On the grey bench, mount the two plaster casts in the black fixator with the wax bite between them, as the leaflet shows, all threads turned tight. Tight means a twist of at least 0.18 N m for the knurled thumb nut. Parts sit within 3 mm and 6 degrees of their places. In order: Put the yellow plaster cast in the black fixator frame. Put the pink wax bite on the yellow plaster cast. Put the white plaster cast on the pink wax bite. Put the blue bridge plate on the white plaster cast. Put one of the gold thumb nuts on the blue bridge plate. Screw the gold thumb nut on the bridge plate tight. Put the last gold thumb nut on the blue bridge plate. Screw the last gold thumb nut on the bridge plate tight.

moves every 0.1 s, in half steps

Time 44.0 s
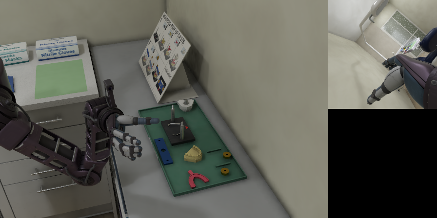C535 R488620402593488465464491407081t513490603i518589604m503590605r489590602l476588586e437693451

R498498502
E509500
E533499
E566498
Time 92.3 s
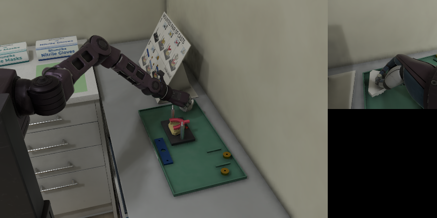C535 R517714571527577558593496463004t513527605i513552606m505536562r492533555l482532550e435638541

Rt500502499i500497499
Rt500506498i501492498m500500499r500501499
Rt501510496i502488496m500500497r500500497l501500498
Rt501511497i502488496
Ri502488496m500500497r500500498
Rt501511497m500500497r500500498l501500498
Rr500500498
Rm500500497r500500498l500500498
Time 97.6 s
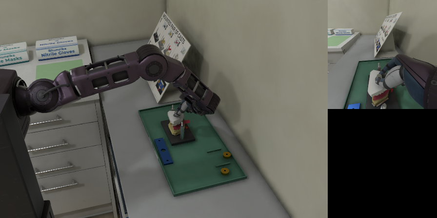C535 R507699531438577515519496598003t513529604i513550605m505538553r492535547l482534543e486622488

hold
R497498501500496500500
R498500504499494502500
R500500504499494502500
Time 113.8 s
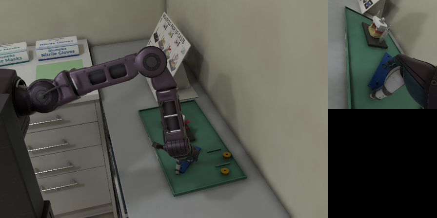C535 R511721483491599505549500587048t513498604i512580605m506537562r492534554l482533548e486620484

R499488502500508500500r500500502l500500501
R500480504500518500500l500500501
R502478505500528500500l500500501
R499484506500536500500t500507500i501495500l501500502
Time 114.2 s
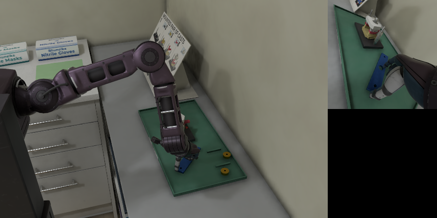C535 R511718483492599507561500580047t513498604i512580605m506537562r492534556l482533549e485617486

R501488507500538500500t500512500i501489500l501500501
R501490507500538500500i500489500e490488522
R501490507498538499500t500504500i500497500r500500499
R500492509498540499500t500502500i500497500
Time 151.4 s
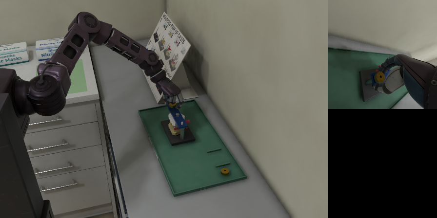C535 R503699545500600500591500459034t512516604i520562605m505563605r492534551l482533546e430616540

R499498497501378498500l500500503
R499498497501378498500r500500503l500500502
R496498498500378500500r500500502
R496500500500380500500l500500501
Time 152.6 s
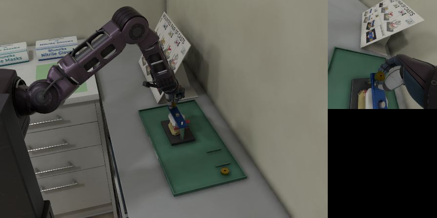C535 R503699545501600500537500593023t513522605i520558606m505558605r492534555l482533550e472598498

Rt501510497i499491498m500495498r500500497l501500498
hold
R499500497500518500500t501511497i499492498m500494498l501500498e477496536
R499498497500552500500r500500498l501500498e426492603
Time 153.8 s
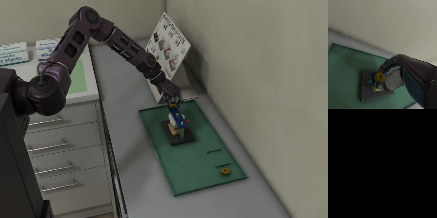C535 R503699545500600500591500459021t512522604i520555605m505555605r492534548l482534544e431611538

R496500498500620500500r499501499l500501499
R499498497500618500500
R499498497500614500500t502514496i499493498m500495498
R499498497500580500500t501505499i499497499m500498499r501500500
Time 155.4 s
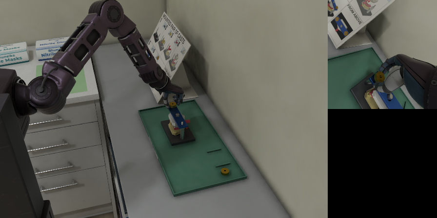C535 R503699545501600499576500565030t513518604i520561605m505561605r492533555l482533549e452598521

R497500497502404501500m500496500
R496500498499418502500t500504500i500495500m500496500e609508369
R498500499500448500500t500503500i500499500m500496500
Rt500501500i500501500m500501500
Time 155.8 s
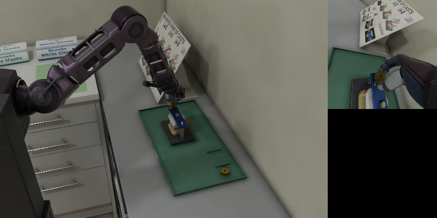C535 R503699545501600500538500593024t513521605i520558606m505557605r492533555l482533550e471598500

Rt500505499i500497499m500498499l500500499
Rt500511497i499493498m500495498r500500498l500500498
Rt501516495i499490497m499492497l501500498
Ri499492498r500500497l501500498
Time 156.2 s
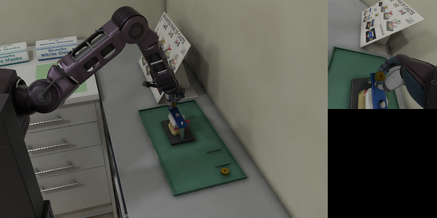C535 R503699545501600500538500593022t513523604i520557605m505557605r492533554l482533548e472598499

Ri499491498l501501498
Rm500493498r500500498
R497500501r500500498l500500498
Rr500500498l500500498
hold
Rr500500498l500500498
hold
R496498498500518500500e476496535
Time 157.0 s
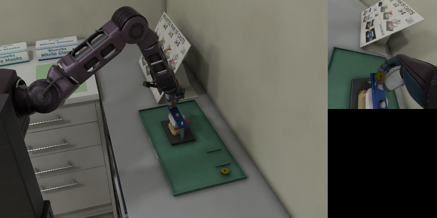C535 R503699545501600500538500593021t513522604i520556605m505556605r492533549l482533544e472598499

R496498498500554500500r500501499l500501499e424494602
R497498501500584500500
R497500503500604500500
R497498501501614498500
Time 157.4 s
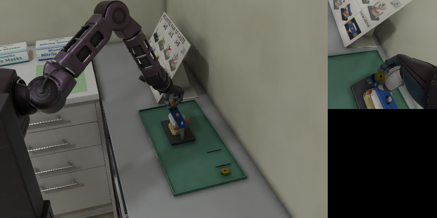C535 R503699545500600500577500564021t512523604i521556605m505556605r492534548l482534543e454598520

R500498500501620498500t503515496r499501499l500501499
R500498500501622498500
R501498498500622500500
R498498499500620500500
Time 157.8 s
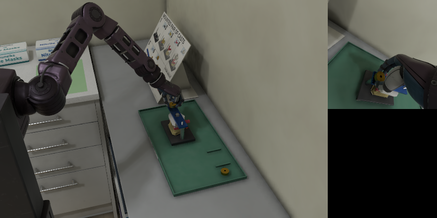C535 R503699545500600500599500488021t512522604i521555605m505555605r491535548l482535543e434608536

R498498499500622500500t504516495i498493498m500495498r500501499e471584535
R498498499500622500500
R498498499500622500500
R499498497500614500500t503512497i499494498m500496498
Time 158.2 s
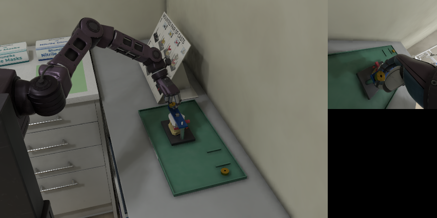C535 R503699545501600500559500419021t512523604i520556605m505556605r491536547l482535542e433623541

R499498497500576500500t500503499i500497499m500498499
R500498496500524500500t499498500i500501500m500501500
R499498497500460500500t500496500i500503500m500503500
R499498497499412502500t500495500i500505500m500505500
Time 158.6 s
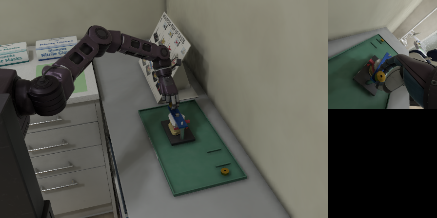C535 R503700545501600500539500408025t512520604i520558605m505558604r491536547l482535542e436627540

R499496497499386502500
R500494496500380500500i500502500m500502500
R502494496498378499500r500498502l500499503
R502496496498376499500t501499501i499501501m500501501r500498505
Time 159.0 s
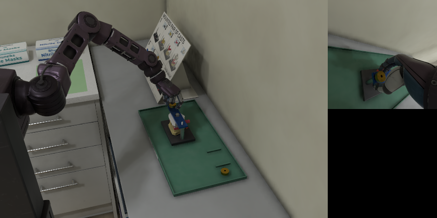C535 R503700545500600500593500462032t512517604i521561605m505561604r491535547l482535543e430614539

R500496496500378500500i499501500m501501501r500499504l501498505
R497498497500378500500r500500503l500499502
R496498498502378501500r500501503l500500501
R496500500502382501500t500506500i500495500m500495500r500500504l500500503
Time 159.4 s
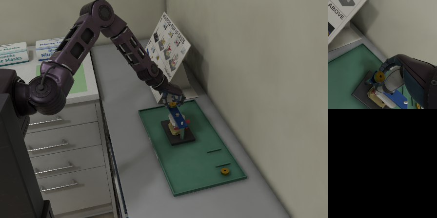C535 R503699545501600499591500542034t512516605i520562605m506562605r491534552l482533547e447600526

R496500500502392501500i500496500
R498498499502404501500i500496500m500495500
R499498497499420502500t500505500i500495500m500495500e609508369
R499500497500450500500t500500499m500495500
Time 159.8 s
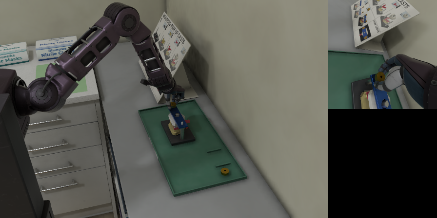C535 R503699545500600500546500589024t513521605i520558605m505557606r491534555l482533550e468597505

Ri500495500m500499500
Rt500506498i500498499m500498498
Rt501513497i499495498m500495497r500500498l501500498
Rt502519496i499493498m500492497
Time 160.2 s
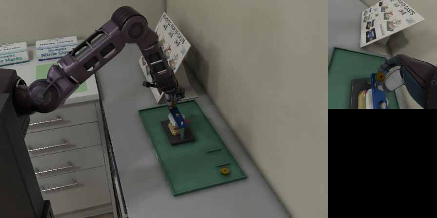C535 R503699545501600500538500593022t512522604i520556605m505556605r491534555l482533549e472598500

R499498497500522500500t502517496i499493498r500500497e473496541
R498498499500558500500l501500498e421494605
R497498501500588500500i498491498m499491497r500500498
R497498503501606498500r500500498l500500498
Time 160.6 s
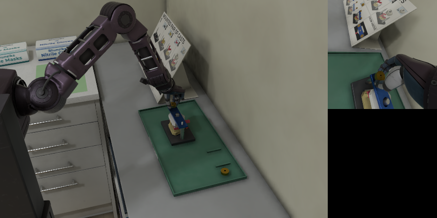C535 R503699545500600499565500576021t513523604i520557605m506556605r492534552l483533547e459597515

R500498500501616498500
R501498498501620498500m500492497r500500498l500500498
R501498498501620498500
R501498498500622500500i499493497r500500498l500501498
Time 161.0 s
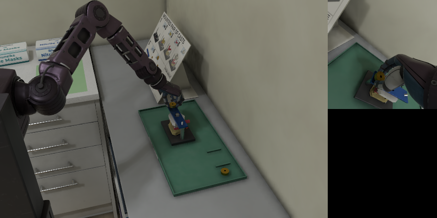C535 R503699545500600500600500506021t513522605i520556605m505555605r492534550l482533545e437605533

R498498499500620500500e444580547
R498498499500620500500
R498498499500620500500m500494498r500501499l500501499
R498498499500620500500
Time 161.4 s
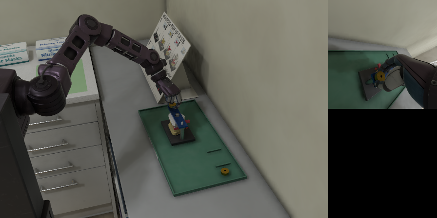C535 R503700545500600500572500431021t512523604i520556605m505556605r492534549l482534543e431620541

R499498497500610500500t501511497i499495499m500495498
R499498497500570500500t500503499i500498499m500498499r500499500
R499498497500518500500t500498500i500501500m500501500r500499501l500499501
R497498497500454500500t500496500i500503500m500503500
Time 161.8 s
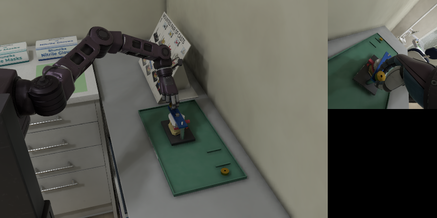C535 R503700545500600500530500405023t512522604i520557605m505557605r492534548l482535543e438629539

R499498497500408500500t501494500i500505500m500505500
R499496497500384500500t500494500i500506500m500505500r500500502l501499503
R500496496498378499500t500496500i500503500m500503500r500501504l500500503
R500496496498376499500t500499500l500500502
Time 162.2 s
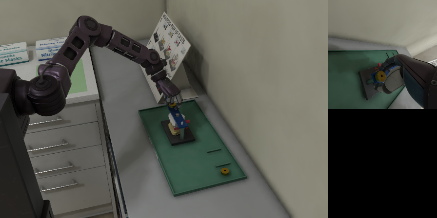C535 R503700545500600500584500445034t512516604i520563605m505563605r492534551l482533546e429618540

R500496496498376499500r500500503l500500501
R499496497500378500500r500499502l500500501
R499498497500378500500r500499502l500500502
R498498499502378501500i500500501
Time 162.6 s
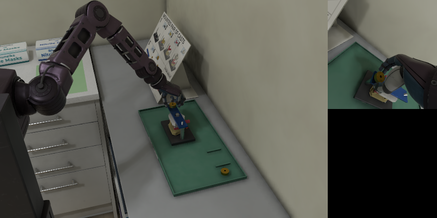C535 R503699545500600499597500525034t512516604i520563605m505563605r492533554l482534547e442602530

R496500500502382501500t500505500i500496501m500495500r500500502l501499503
R496500500502392501500
R496500498502406501500i500494500m500495500
R497498497502422501500t500504500i500493500m500495500
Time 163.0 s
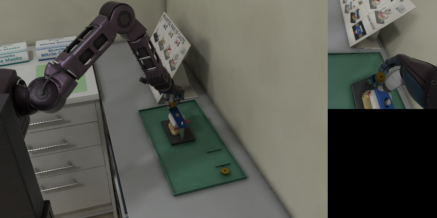C535 R503699545500600500555500583026t513520604i520559606m505558605r492533556l482533550e464597510

R499500497500454500500t500499500i500493500m500495500
Ri500493500m500499500
Rt500505499i499496499m500498499r500500499l500500499
R496500498500500500500t501513497i498495498m500496498r500500498l500500498
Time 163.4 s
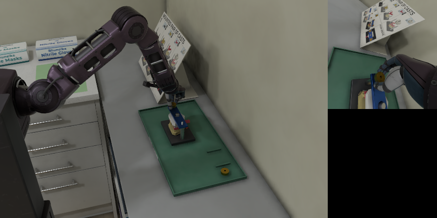C535 R503699545501600500537500593024t513519605i521555606m505556606r492533556l482533550e471598500

Rt502519495i498493497m500493497r500500497
Ri499492497l501500498
R497498497500526500500i499490497m499492497r500500497l501500498e465494548
R498498499500562500500t500516496e416494611
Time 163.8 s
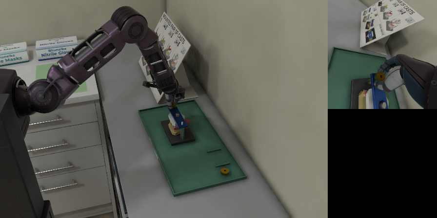C535 R503699545500600500542500591021t514522604i521556606m506556605r492533553l483533548e470598503

R497498501498590499500m499491497r500500498l500500498
R497498501501606498500r500500498l500500498
R498498499501616498500
R499498497501620498500t503517495r500500498l500500498
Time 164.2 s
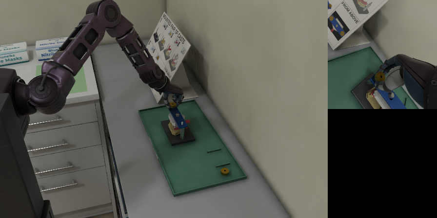C535 R503699545500600500590500544021t511522604i521554606m505555605r492533550l483533545e447600527

R499498497501622498500
R499498497501622498500
R498498499500620500500m500493497r499501499l500501499e447580544
R496498498500620500500
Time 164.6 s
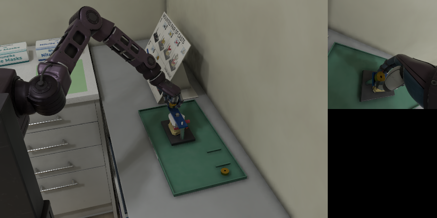C535 R503699545500600500593499464020t512522604i521554605m505555605r492533549l482533544e431612538

R496500498502620501500
R496498498500618500500
R497498497500606500500t503510497i498494498m500494498r500501499
R497498497500566500500t501502500i500498500m500498500r500500499
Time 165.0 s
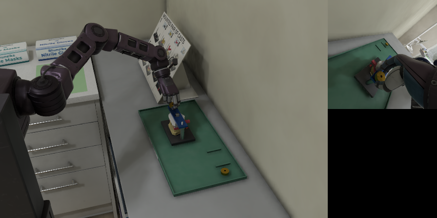C535 R503700545501600500539500408021t511523604i521555606m505556605r491534548l482534543e436627540

R497498497500512500500t500498500i500501500m500501500r500499500
R496498498500448500500t500496500i500503500m500504500r500499501
R496500498500404500500t500494500i500508500m500506500l500500501
R496498498500384500500t501494500i499508499m500506500r500500503l500500503
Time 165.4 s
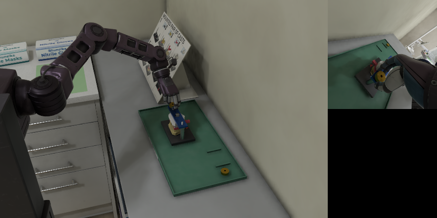C535 R503700545500600500557500418028t511519604i521559606m505560605r492533549l482534544e432624541

R499496497498378499500t501497500m500503500l500499502
R502496496498378499500t501500500i499501500r500501504l500499505
R501498494498378499500m501499500r500501503
R498498495498378499500i500498500r500501503
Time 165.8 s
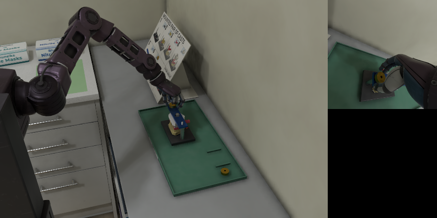C535 R503700545500600499599500486035t512516604i520564606m505563605r492534553l482533548e433609536

R496498498500378500500r500500502
R496498500502376501500r500500502l501500501
R495500498502380501500t500504500i500495500m500494500
R495500498502394501500
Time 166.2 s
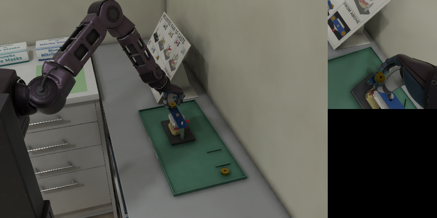C535 R503699545501600499578500562032t512517604i520562605m506561606r492534555l482533550e454598520

R495500498500408500500t500504500m500494500
R496500498500426500500t500504500i500495500m500494500
R496500498500456500500t500499500i500495500m500499499e566512416
Ri500495500m500500499
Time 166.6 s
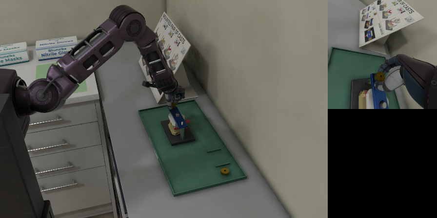C535 R503700545501600500539500592024t513520604i520557606m506556606r492534555l483533550e471598501

Rt500505499i499498499m500496498
Rt501512498i499495498m500493498r500500498l500500498
Rt502517496i498493498m499490497
R497498497499528502500i499492498r500500497e459496558
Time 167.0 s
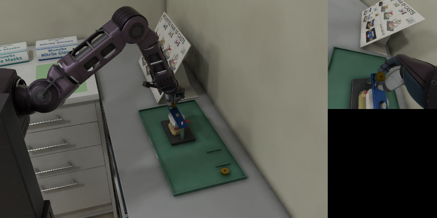C535 R503700545501600500538500593021t512522604i520555605m505556605r492534554l482533549e472598500

R498498499500564500500m499490497l501500498e408496619
R497498501500594500500t501513497r500500498
R497498501501608498500t500514496i498491497r500500498l501500498
R498498499501616498500r500500498l500500498
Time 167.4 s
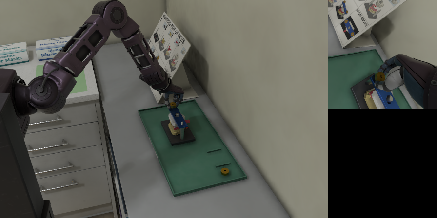C535 R503700545500600500580500560021t513522604i520555605m504555606r492534552l483533547e452599522

R499498497501620498500t501516495r500500498
R499498497501622498500i499493498r500500498l500500498
R496498498501622498500
R496498498500622500500r500501498l500501499e447582546
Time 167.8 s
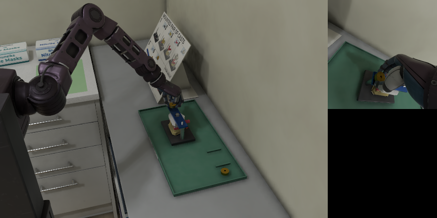C535 R503700545500600500598500482021t512521604i520555605m504554605r492534549l482533544e433609536

R496498498500622500500
R496498500500620500500
R496498498500620500500
R496498498500602500500t500509498i499495499m500494498
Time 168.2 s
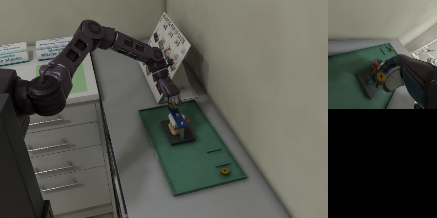C535 R503700545501600500553500415020t512522604i520555605m504555606r492535548l482534544e434625541

R496498498500558500500t500501500i500499500m500498500
R496498498500504500500t500498500i500501500m500501500
R496500498500444500500t500496500i500503500m500503500
R496500498500402500500t500494500i500506500m500507499r500500501l500500501
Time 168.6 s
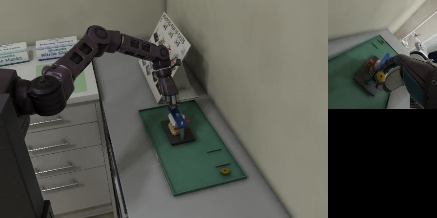C535 R503700545501600500542500409025t512520604i520558606m504557606r492535548l482534544e435627540

R498498499500380500500i500506499m501508499r500499504l500500502
R501496498498376499500t501497500r500499503l500499502
R501496494498378499500t501500500i500501500m501502500
R501496494498378499500m500499500r500500502l501499502
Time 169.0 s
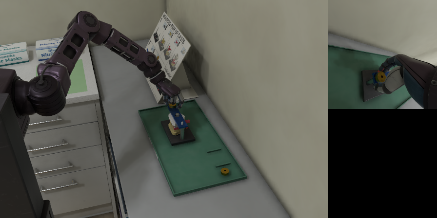C535 R503700545500600500595500467035t512516604i520563605m505564605r492534551l482533546e430613539

R498498495498376499500l501499502
R496500498500376500500l500500501
R494500499499378502500m500499500r500500502l500500502
R494500499501382503500t500504500i500495500m500495500r500500503l500501502
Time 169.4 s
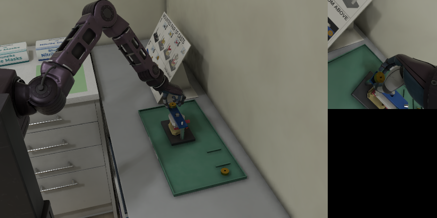C535 R504700545500600499588500547034t513516604i520562605m505563605r492534553l482532548e449599525

R495498498502396501500
R495498498502406501500t500504500i500495500m500495500
R495498498502428501500t500504500i500495500m500495500l500500501
R496500500502458501500t500504500i500495500m500495500
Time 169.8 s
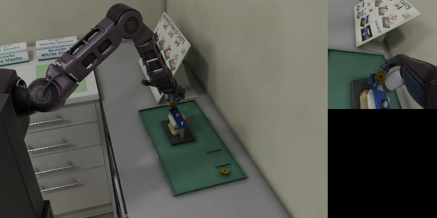C535 R503699545500600499548500588025t513520604i520557605m505558605r492534556l482533550e469597503

Rt500499500i500498500m501500500
Rt500505499i499496499m500498499r500500499l500500499
R494500499t501512497i498494498m500496498r500500497l500500498
R496500498500504500500t501517495i498492497m499493497
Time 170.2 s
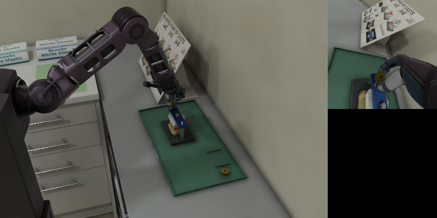C535 R503700545500600500537500593024t513520604i520556606m505556605r492534555l482533550e472598499

R496500498500534500500l501500498e452494568
R496500498500568500500t502516495i499491497m500492497r500500498l501500498e404496623
R497498501499594497500t501515496r500500498
R497498501499610497500r500500498l500500498
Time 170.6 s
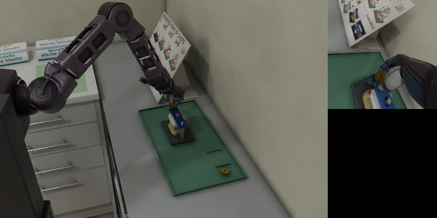C535 R503700545500600500569500572021t513522604i520556605m505556605r492534552l483533547e457598518

R498498499501616498500i499491498r499500498l500500498
R499498497501620498500
R499498497500620500500r500500498l500500498
R498498499500622500500e427572555
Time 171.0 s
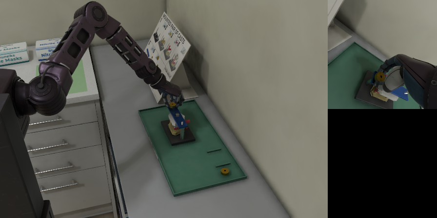C535 R503700545500600500600500500021t512522604i520555605m506556605r492533550l482533545e436606534

R498498499500622500500
R496500498501622498500t503517495i499493498r500501499l500501499
R496500498501620498500
R496500498500620500500
